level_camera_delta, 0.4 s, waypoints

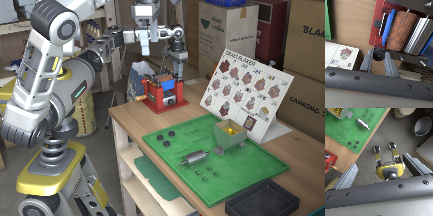R -50 311 968, 0 100 0, -18 0 -98, 110. L 45 653 1556, 0 100 0, -51 0 86, 27. Base. Camera 817, -2 48 88, 100 5 0

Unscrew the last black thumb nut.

R500500500 L500500500500390500473
